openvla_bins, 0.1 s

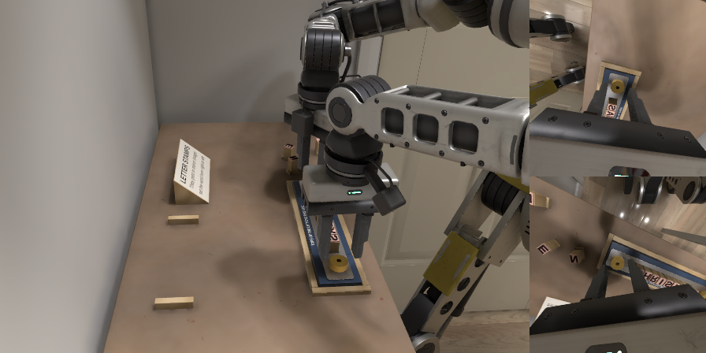R 85 -17 834, -2 86 51, 66 40 -64, 36. L 104 98 643, -2 86 52, -99 4 -11, 36. Base. Camera 468, 2 -86 -51

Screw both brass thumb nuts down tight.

128 131 130 128 128 128 83 128 131 130 128 128 128 83 128 128 128
